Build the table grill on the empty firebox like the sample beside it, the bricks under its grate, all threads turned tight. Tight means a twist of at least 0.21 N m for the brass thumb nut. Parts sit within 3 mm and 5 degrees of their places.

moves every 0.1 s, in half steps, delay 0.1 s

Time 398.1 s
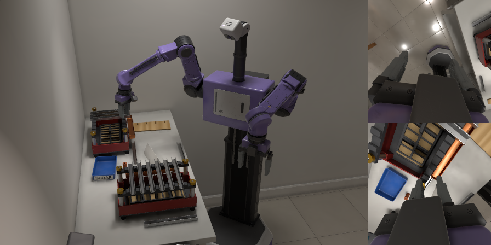C526 R417715702489599508559500580031e497623705 L565699552500600500413500549094e611638621

R554518405512580509500
R567538388514594509500e544552398
R561566400514586507500e506544429
R544600431509566504500e470536458
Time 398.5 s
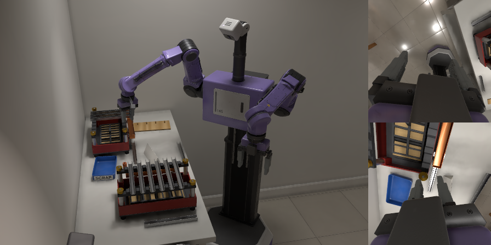C526 R424718689489598518586500551034e503627695 L565699552500600500413500549094e611638621

R524624462504544501503e452542460
R511638483e447552457
R505628493500510500500e451552458
R503602497
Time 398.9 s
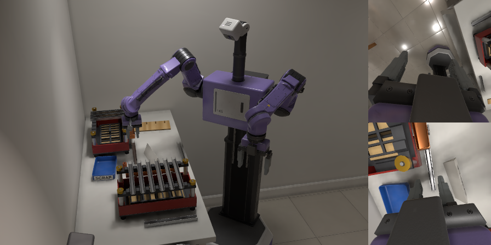C526 R430739679495597526598500520037e497636686 L564699552500600500413500549094e611638621

R502566500
R500534502
hold
hold
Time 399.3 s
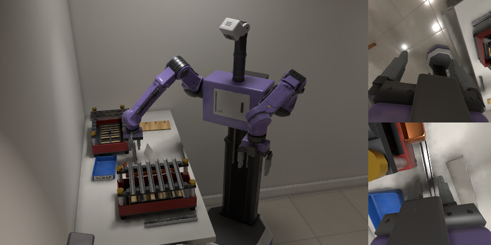C526 R431754679495596526598500519037e491642682 L565700552500600500413500549094e611638621

hold
hold
R500516498
R500534498
